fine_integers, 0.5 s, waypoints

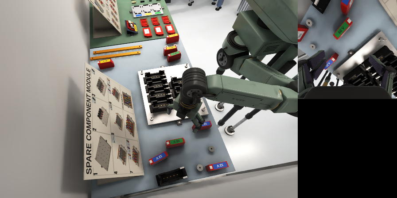R 561 272 971, -1 6 -100, 70 -72 -5, 115. Base. Camera 734 491 1596, -8 -48 -87, -98 19 -2
56098,27153,97082,-28542,-11573,-222,11507,0,0,0

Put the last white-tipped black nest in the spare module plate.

61715,39867,96482,-23761,-18867,-1127,11499,-15,10,0
